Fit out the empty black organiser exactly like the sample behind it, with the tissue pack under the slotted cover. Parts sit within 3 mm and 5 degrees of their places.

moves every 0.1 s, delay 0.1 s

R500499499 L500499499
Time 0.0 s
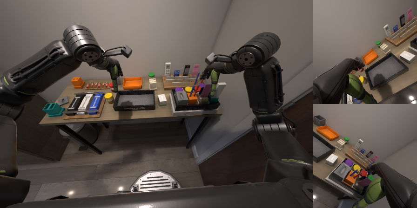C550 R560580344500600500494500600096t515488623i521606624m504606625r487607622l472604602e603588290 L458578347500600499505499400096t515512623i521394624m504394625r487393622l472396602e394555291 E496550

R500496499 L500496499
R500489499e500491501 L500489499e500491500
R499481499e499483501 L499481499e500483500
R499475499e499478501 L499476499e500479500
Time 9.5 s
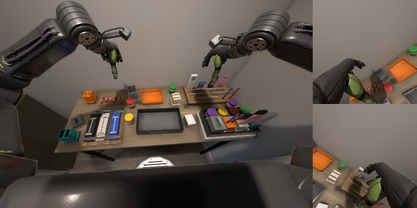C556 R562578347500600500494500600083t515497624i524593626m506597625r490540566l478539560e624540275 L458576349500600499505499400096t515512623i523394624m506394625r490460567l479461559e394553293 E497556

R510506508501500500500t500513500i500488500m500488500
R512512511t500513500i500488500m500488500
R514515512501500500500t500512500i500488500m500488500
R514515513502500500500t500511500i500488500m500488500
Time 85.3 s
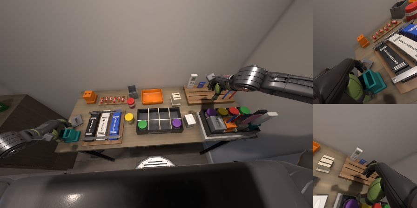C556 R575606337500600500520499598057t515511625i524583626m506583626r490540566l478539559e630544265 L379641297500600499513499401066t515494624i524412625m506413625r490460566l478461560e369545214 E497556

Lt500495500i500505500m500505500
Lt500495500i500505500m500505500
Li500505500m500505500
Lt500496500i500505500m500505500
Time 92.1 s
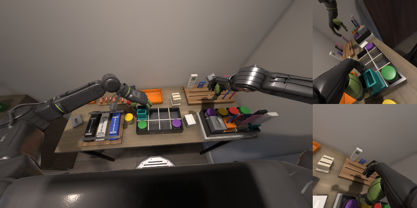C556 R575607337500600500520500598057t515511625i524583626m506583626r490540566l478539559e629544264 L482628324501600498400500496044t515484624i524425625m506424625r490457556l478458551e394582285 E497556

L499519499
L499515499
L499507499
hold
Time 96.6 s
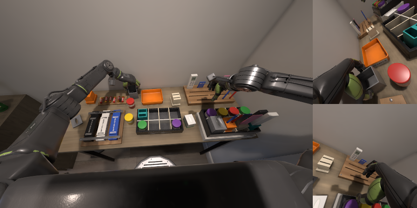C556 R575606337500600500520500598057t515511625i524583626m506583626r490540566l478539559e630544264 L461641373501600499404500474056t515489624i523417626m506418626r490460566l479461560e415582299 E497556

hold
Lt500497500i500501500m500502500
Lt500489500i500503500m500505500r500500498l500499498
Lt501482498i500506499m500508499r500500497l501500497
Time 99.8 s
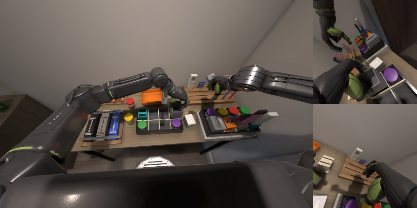C556 R575606337500600500520500598057t515511625i524583626m506583626r490540566l478539559e629544265 L531623326499600499400499496053t515488625i524420626m507420625r490458556l478458551e434580306 E497556

hold
L497498499500500499500
L495498499500501499500
L496499499
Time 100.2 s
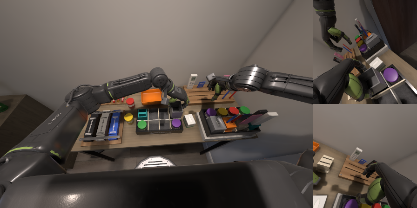C556 R575606337500600500520500598057t515511625i524583626m506583626r490540566l478539559e629544264 L530623326500600499400500496053t515488625i524420626m507420625r490458556l478458551e433580306 E497556

L498501498
L499503498
L499505499
L499503499
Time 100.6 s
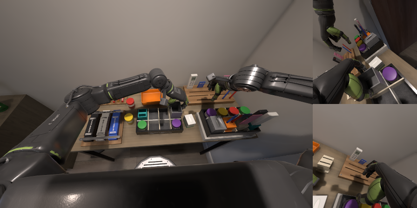C556 R575606337500600500520500598057t515511625i524583626m506583626r490540566l478539559e629544265 L530624326500600499400500497053t515488625i524420626m507420625r490458556l478458551e433581305 E497556

hold
hold
L500505499
L500511499
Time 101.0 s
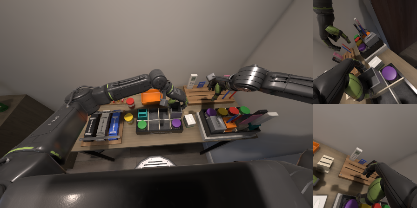C556 R575606337500600500520500598057t515511625i524583626m506583626r490540566l478539559e629544264 L530625326500600499400500497053t515488625i524420626m507420625r490458556l478458551e433581305 E497556

L499516499
L499519499
L499518498501500500500
L499515499
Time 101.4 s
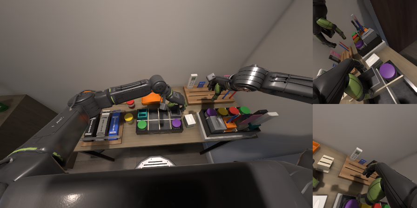C556 R575606337500600500520500598057t515511625i524583626m506583626r490540566l478539559e629544264 L530633326500600499400500497053t515488625i524420626m507420625r490458556l478458551e433585304 E497556

L499508499
Lt502481497m499510498r500499500
hold
hold
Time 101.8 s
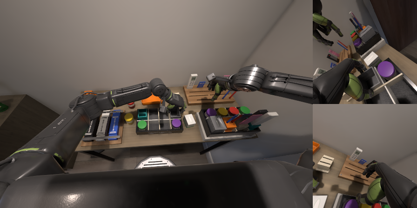C556 R575606337500600500520500598057t515511625i524583626m506583626r490540566l478539559e629544265 L530636326500600499400500497053t515488625i524420625m506420625r490458556l478458551e434587303 E497556

L499499499t501490499i500504499m500505499
Lt499500500i501500500m501500500r500501500
Lt500502500i500498500m500498500
L499497499t500504500i500496500m500496500
L499489499t500505500i500493500m500493500r500501502l500501501
L501481498i500495500l500502505
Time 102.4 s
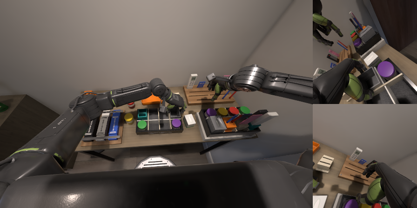C556 R575606337500600500520500598057t515511625i524583626m506583626r490540566l478539559e629544265 L530636326500600499400500497058t516491624i524418625m506418625r490458556l478458551e434587303 E497556

L509480495500498500500t499501500m500497500r500501506l500501504e506489506
L519484491500496500500r500501504l501502504e514491506
L531492486500494500500l501501504e525496504
L539499483500492500500t500499500r500500502l501501504
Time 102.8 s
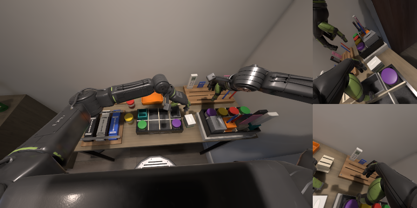C556 R575606337500600500520500598057t515511625i524583626m506583626r490540566l478539559e629544265 L534629324500600499400500494066t515494624i524413625m506413625r490459561l478460555e437583305 E497556

L541503482501491500500r500500502e537500501
L536507484501492501500r500500502e534494502
L521511490r500500502l500500501e522497500
L507515496r500500502e509504497
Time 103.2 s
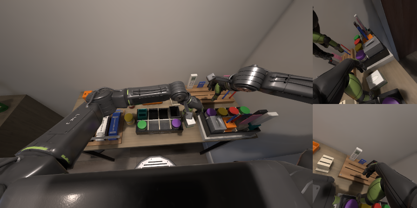C556 R575606337500600500520500598057t515511625i524583626m506583626r490540566l478539559e629544265 L551630317499600500402499482065t515493624i524413625m506413625r490460564l479461559e451582306 E497556

L500511498500499499500
L499503499
hold
hold
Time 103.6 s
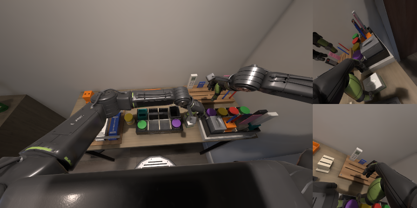C556 R574606337500600500520500598057t515511625i524583626m506583626r490540566l478539559e629544265 L553635316499600500402499480065t515493624i524413625m506413625r490460565l479461559e453584305 E497556

L498508499
L497518499501500499500
L497520500
L498516500
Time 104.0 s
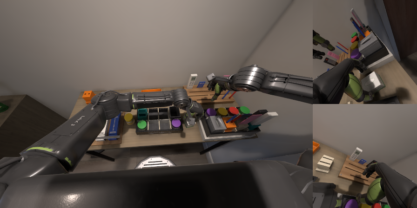C556 R574606337500600500520500598057t515511625i524583626m506583626r490540566l478539559e629544265 L553638316500600500402500480065t515493624i524413625m506413625r490460565l479461559e453586304 E497556

L499509499
hold
hold
L499499499t500495500i500505500m500505500
hold
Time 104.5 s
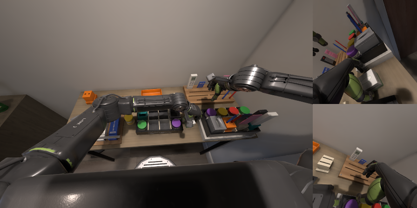C556 R574606337500600500520500598057t515511625i524583626m506583626r490540566l478539559e629544265 L553644316500600500402500480065t515493624i524413625m506413625r490460565l479461559e453588302 E497556

Li500505500m500505500
Lt500496500i500505500m500505500
Lt500496500i500505500m500505500
Lt500496500i500505500m500505500
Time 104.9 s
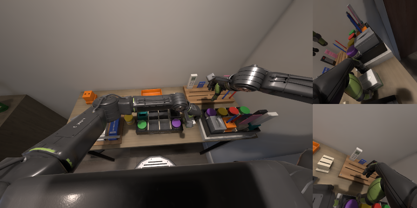C556 R574606337500600500520500598057t515511625i524583626m506583626r490540566l478539559e629544265 L553644316500600501402500480054t515488624i524419625m506419625r490460565l479461559e453588302 E497556

Lt500496500i500505500m500505500
Lt500496500i500505500m500505500
Lt500501500i500502500m500505500
Lt500496500m500501500
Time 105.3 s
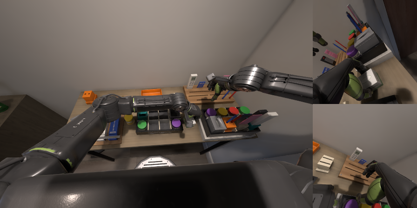C556 R574606337500600500520500598057t515511625i524583626m506583626r490540566l478539559e629544265 L553644316500600501402500480046t515485625i524425626m506425625r490460565l479461559e453588302 E497556

Lt500493499i500501499r500500497l500499498
Lm500500499l501500497
Lt501493499i500503500m500503499l501500497
Li499505500m500504499r500500497l501500498
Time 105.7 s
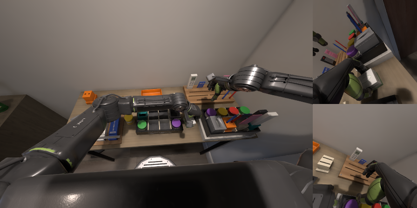C556 R574606337500600500520500598057t515511625i524583626m506583626r490540566l478539559e629544265 L553644316500600501402500480045t515484624i524424625m506424625r490460563l479461557e453588302 E497556

Ll500500498
L499497499l500499498
L499490499i500503499r499499498
L499480499
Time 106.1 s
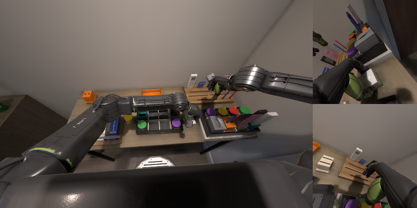C556 R574606337500600500520500598057t515511625i524583626m506583626r490540566l478539559e629544265 L553643316500600500402500480044t515484624i523425626m506425625r491460560l479460555e453588302 E497556

L500468499
L499459499
L493455501500502500500e495475511
L485455505500504500500e487467513
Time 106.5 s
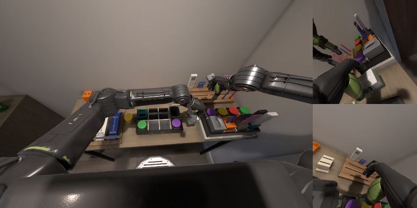C556 R574606337500600500520500598057t515511625i524583626m506583626r490540566l478539559e629544265 L552629316500600501402501480044t515484624i524425625m506425625r490459559l479460554e452583305 E497556

L472466511499506500500e476468511
L461481515499508501500e468481505
L458492516499508501500e467494500
L463500514499507500500e473502497
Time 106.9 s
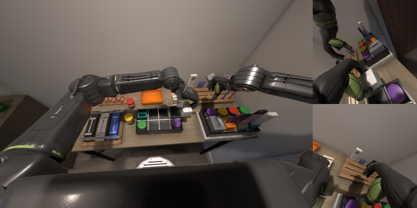C556 R574606337500600500520500598057t515511625i524583626m506583626r490540566l478539559e629544265 L539617322500600500400500490044t515484624i524425625m506425625r490459559l479460554e441571309 E497556

L476509509500505500500e484505497
L490515503
L498510500500501501500
L500502499
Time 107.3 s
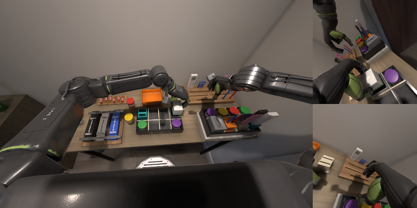C556 R575606337500600500520500598057t515511625i524583626m506583626r490540566l478539559e629544264 L531621326499600500400499496044t515484624i524425625m506425625r490459559l479460554e433572308 E497556

hold
Lt499494499i500503500r500499499l500499499
L498500499
L496502498501500500500
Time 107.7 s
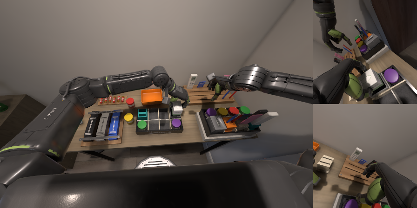C556 R575606337500600500520500598057t515511625i524583626m506583626r490540566l478539559e629544264 L531621326499600500400499497044t515484624i524425625m506425625r490459559l479460554e433573308 E497556

L495504497
L496504498
L498503499
L499504500
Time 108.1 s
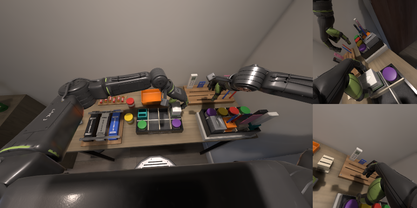C556 R575606337500600500520500598057t515511625i524583626m506583626r490540566l478539559e629544265 L530623325499600500400499497044t514484624i524425625m506425625r490458559l478459553e432574308 E497556

L499507499
L499512499t501493500
L499516499
L499517498
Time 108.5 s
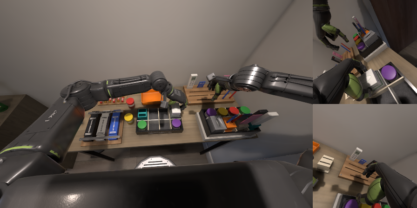C556 R575606337500600500520500598057t515511625i524583626m506583626r490540566l478539559e629544264 L530628326499600500400499497044t515484624i524425625m506425625r490458559l478459553e432576307 E497556

L499515499
L499508499501500500500
hold
L499500499
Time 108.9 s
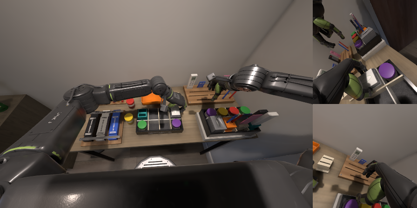C556 R575606337500600500520500598057t515511625i524583626m506583626r490540566l478539559e629544265 L530633326499600501400499497044t515484625i524425625m506425625r490458559l478459553e433579306 E497556

hold
Lt501495500m500502500
Lt500498500i500501500m500501500
Lt500501500i500499500m500499500
L499499499t500503500i500496500m500496500
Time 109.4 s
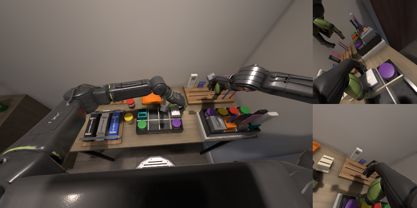C556 R575606337500600500520500598057t515511625i524583626m506583626r490540566l478539559e629544265 L530633326499600501400499497045t515485625i524425625m507426625r490458559l478459553e433579306 E497556

L499497499t500505500i500494500m500494500
L499489499t500512500i500486500m500484501r500501503l500500502
L497480498t500509500m500487501r500501505l500500503
L483480498500499500500t500505500m500492500l501502505
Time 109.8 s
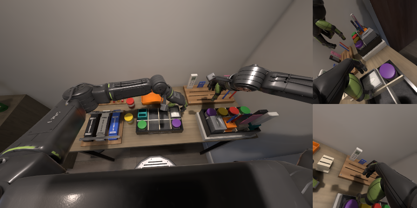C556 R575606337500600500520500598057t515511625i524583626m506583626r490540566l478539559e629544264 L530630325499600501400499497064t515494625i524415626m507414625r490459560l478459554e433578306 E497556

L467486498500497500500i500498500r500501504l501502503
L455494497500495499500r500500502l501501503e460494490
L448499497500494499500r500500502
L446500497499494500500l500500501
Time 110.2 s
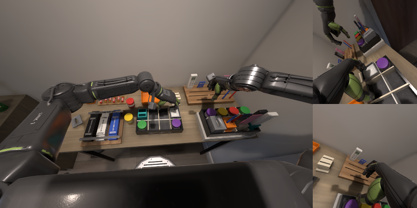C556 R575606337500600500520500598057t515511625i524583626m506583626r490540566l478539559e629544265 L514626325499600501400500491071t515496625i524410625m507410625r490460565l479461559e420575304 E497556

L447501497499494500500
L447501497500495500500
L447501497500495500500
L446501497499494500500
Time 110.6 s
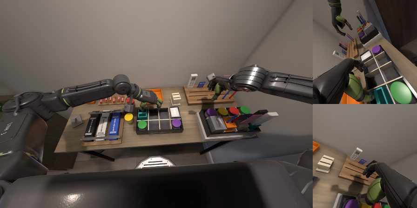C556 R575606337500600500520500598057t515511625i524583626m506583626r490540566l478539559e629544264 L494626325500600501401500484071t515496625i524411626m507410625r490460566l479461559e400574294 E497556

L447501497499494500500e465490468
L446501497500494501500e468487467
L446501498500494501500
L448501497500495500500
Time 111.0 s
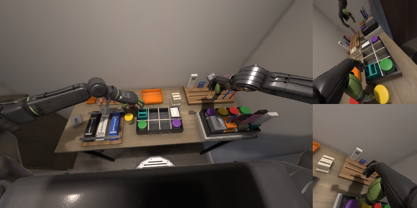C556 R575606337500600500520500598057t515511625i524583626m506583626r490540566l478539559e630544264 L467627324499600501404500473070t515496625i524411626m507410625r490460566l479461559e384570279 E497556

L447501497500495500500
L446501497500494500500
L447501498500494500500
L447501497499494500500
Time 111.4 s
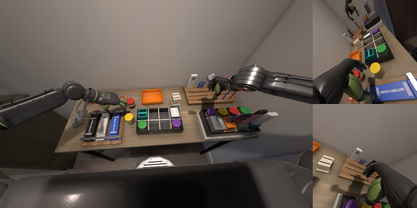C556 R575606337500600500520500598057t515511625i524583626m506583626r490540566l478539559e630544265 L444628324500600501406500465070t515496625i524411626m507410625r490460566l479461559e374566263 E497556

L447501497499494500500
L447501497500494500500
L446500498500494501500
L447501497500495501500
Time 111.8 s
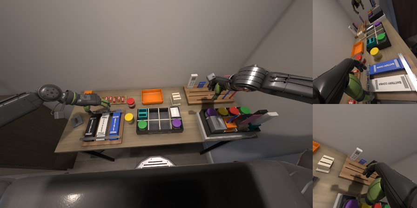C556 R575606337500600500520500598057t515511625i524583626m506583626r490540566l478539559e630544265 L421629323500600500410500457070t515496625i524411626m507410625r490460566l479461559e369562250 E497556

L447501497500495500500
L448501497500494500500
L448501497500494500500
L448503497500494500500
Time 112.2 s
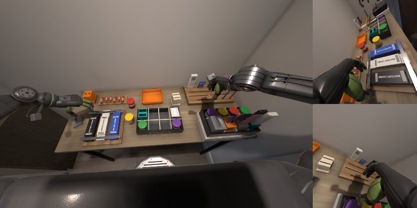C556 R575606337500600500520500598057t515511625i524583626m506583626r490540566l478539559e630544265 L397630323501600500414501449070t515496625i524411626m507410625r490460566l479461559e367559242 E497556

L451507497500495501500
L459519498500496501500
L470531499499497501500e503509512
L485532499499498501500
